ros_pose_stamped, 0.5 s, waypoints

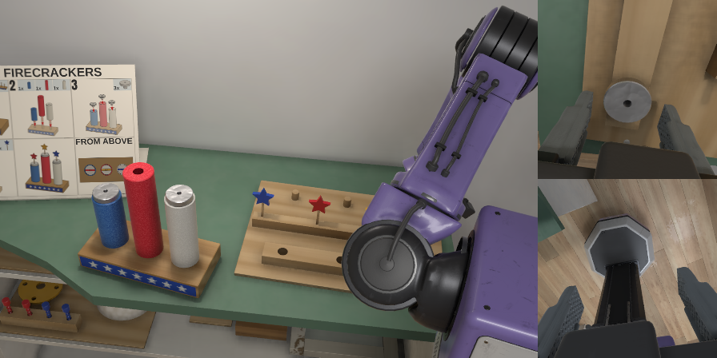R 325 -108 363, 0 0 -100, 0 -100 0, 94. L 424 234 66, 0 0 -100, 98 19 0, 66. Base. Camera -399 226 894, 73 26 -64, 36 -93 3
right_pose: {position: {x: 0.3247, y: -0.1085, z: 0.3625}, orientation: {x: -1.000, y: 0.000, z: 0.001, w: 0.000}}
right_gripper: {position: 0.0940}
left_pose: {position: {x: 0.4240, y: 0.2337, z: 0.0664}, orientation: {x: -0.636, y: -0.772, z: 0.000, w: 0.002}}
left_gripper: {position: 0.0658}
base: {forward: 0.0000, left: 0.0000, turn_left: 0.000}

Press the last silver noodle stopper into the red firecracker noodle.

right_pose: {position: {x: 0.3250, y: -0.1083, z: 0.3624}, orientation: {x: -1.000, y: 0.000, z: 0.001, w: 0.000}}
left_pose: {position: {x: 0.4238, y: 0.2345, z: 0.0480}, orientation: {x: -0.636, y: -0.772, z: 0.000, w: 0.002}}
base: {forward: -0.0001, left: 0.0000, turn_left: 0.000}
